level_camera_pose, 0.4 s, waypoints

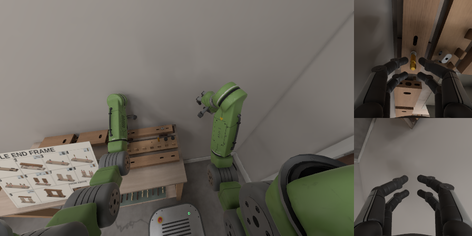R 145 411 460, -6 71 70, -72 -52 46, 18, tips 18 -17 146, 18 17 146, -18 17 147, -18 -17 147. L -355 647 450, -20 98 -5, 28 0 -96, 20, tips 19 19 146, 18 -18 147, -18 -19 146, -18 18 146. Base. Camera 1586, 0 75 66, 100 0 0
R536603365494571570428448546018t500500500i500500500m500500500r500500500 L411662363480598495528500404020t500500500i500500500m500500500r500500500 B500500500

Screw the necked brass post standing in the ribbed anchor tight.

Rt500501501i500500501 L411662363480598495527500404012t500496500i500505500m500504500r500496500
